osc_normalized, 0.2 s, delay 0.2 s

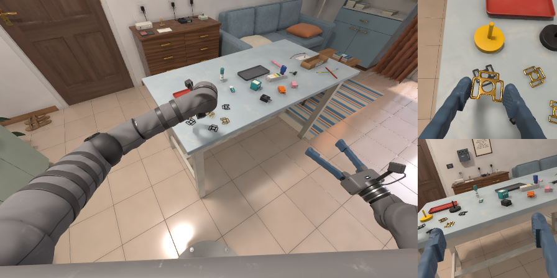R 421 -429 157, 96 27 -7, 27 -96 -6, 124. L 674 48 104, 57 21 -79, 34 -94 -1, 47. Camera 96 -3 621, 63 -2 -77, -4 -100 0

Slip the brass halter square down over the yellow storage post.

[0.000, 0.000, 0.000, 0.000, 0.000, 0.000, -1.00, 0.245, 0.106, -0.037, 0.010, 0.004, -0.040, 0.37]
